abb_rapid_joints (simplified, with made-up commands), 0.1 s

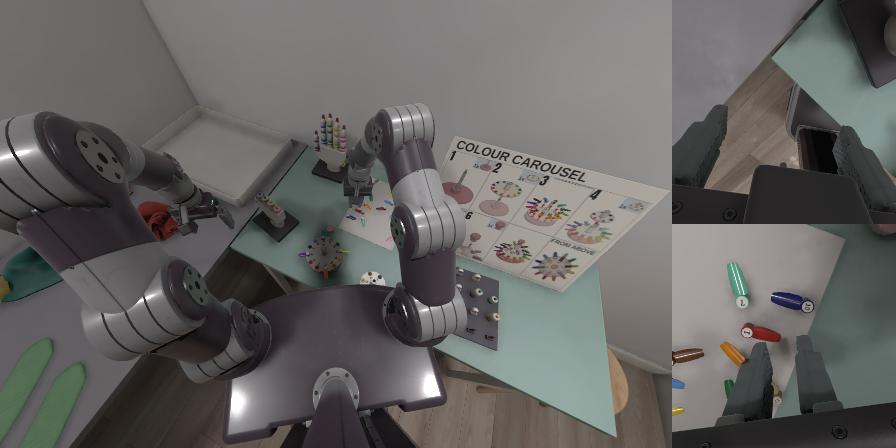R joints -5 42 14 92 1 32 10, 487 -150 54, -1 1 -100, 10 99 1, 23. L joints 19 11 16 113 0 39 -19, 378 300 183, 1 0 -100, 0 -100 0, 94. Torso joints 783. Base. Camera 9 -9 747, 50 -7 -86, -14 -99 0
T_ROB_R: MoveAbsJ [-4.9,42.0,13.7,92.5,1.1,32.2,10.0], v10, fine, tool0;
T_ROB_R: g_MoveTo 23.3;
T_ROB_L: MoveAbsJ [19.3,10.8,16.0,113.3,0.1,39.3,-19.4], v10, fine, tool0;
T_ROB_L: g_MoveTo 94.0;
Set_torso [783.3];
Set_base [0.0,0.0,0.0];

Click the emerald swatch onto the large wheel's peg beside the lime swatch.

T_ROB_R: MoveAbsJ [1.4,49.7,10.3,81.9,0.7,38.1,5.1], v500, fine, tool0;
T_ROB_L: MoveAbsJ [19.3,10.9,16.0,113.2,0.0,39.3,-19.4], v10, fine, tool0;
Set_base [-0.1,0.2,0.0];
